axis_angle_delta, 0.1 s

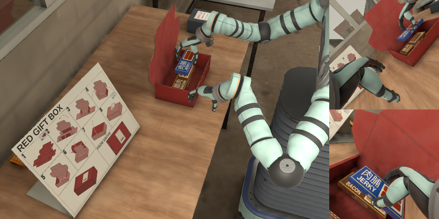R 584 -16 121, 0 16 -99, 100 -1 0, 51, tips 13 6 105, 18 69 105, 4 70 105. L 454 231 142, 11 -13 -99, -97 20 -13, 72, tips 13 3 105, 18 -82 105, 4 -81 105. Base. Camera 304 1119 1033, 22 -66 -72, -95 -32 0

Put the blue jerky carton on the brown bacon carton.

right position: 0.7 1.4 -3.6; rotation: 0.77 -0.62 0.17 0.7; gripper: 3.6; thumb: 0.1 1.6 -0.2; index: -0.1 -1.1 -0.1; middle: 0.0 -0.6 -0.1
left position: 0.0 0.0 0.0; rotation: -0.67 -0.68 -0.31 0.1; gripper: 7.2; thumb: 0.0 0.0 0.0; index: 0.0 0.1 0.0; middle: 0.0 0.0 0.0
base: 0.0 0.0 0.0
